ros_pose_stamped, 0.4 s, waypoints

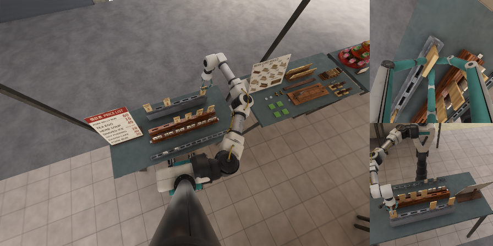R 676 -323 235, 0 0 -100, -99 -14 0, 21, tips 0 -18 200, 15 8 200, -14 8 200. Base. Camera 34 -21 1158, 35 -7 -93, -20 -98 0
pose: {position: {x: 0.6763, y: -0.3231, z: 0.2348}, orientation: {x: 0.754, y: -0.656, z: 0.002, w: 0.001}}
gripper: {position: 0.0207}
thumb: {thumb_x: 0.0000, thumb_y: -0.0179, thumb_z: 0.2000}
index: {index_x: 0.0146, index_y: 0.0082, index_z: 0.1998}
middle: {middle_x: -0.0136, middle_y: 0.0080, middle_z: 0.1999}
base: {forward: 0.0000, left: 0.0000, turn_left: 0.000}

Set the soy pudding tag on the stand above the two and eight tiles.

pose: {position: {x: 0.6764, y: -0.3231, z: 0.2347}, orientation: {x: 0.754, y: -0.656, z: 0.002, w: 0.001}}
gripper: {position: 0.0155}
thumb: {thumb_x: 0.0000, thumb_y: -0.0104, thumb_z: 0.1995}
index: {index_x: 0.0142, index_y: 0.0076, index_z: 0.1997}
middle: {middle_x: -0.0133, middle_y: 0.0079, middle_z: 0.1999}
base: {forward: -0.0001, left: -0.0001, turn_left: 0.000}
